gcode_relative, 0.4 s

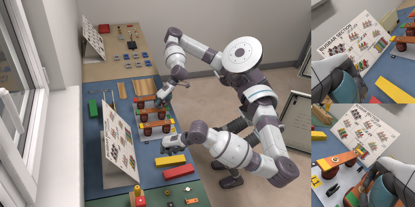R 654 -5 93, 8 3 -100, 94 34 8, 7, tips 25 39 133, 26 79 136, 9 54 93. L 717 432 165, 0 0 -100, -91 42 0, 0, tips 30 -55 100, 26 -59 154, 8 -55 93. Base. Camera 989 1240 1262, -17 -73 -66, -98 21 2

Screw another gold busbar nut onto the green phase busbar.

T1 G91 G1 X11.5 Y25.2 Z-0.1 A0.0 B0.0 C0.0 S6.6
T1 M100 (thumb) -1.2 -0.6 0.2
M100 (base) 0.2 -0.2 -0.1
